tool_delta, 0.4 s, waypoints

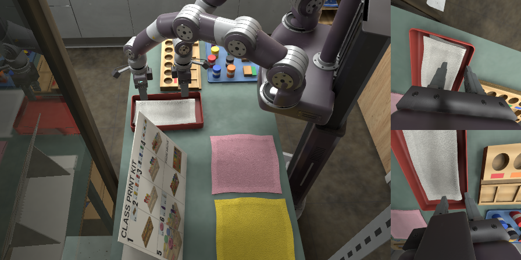R -47 1028 944, 0 100 -6, -15 6 99, 41. L -210 1030 927, 1 100 -4, -15 4 99, 41. Base. Camera 1120, 0 81 58, 100 0 0

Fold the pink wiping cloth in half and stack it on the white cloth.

R467484468495499462504 L460429470496498462504 B500500500
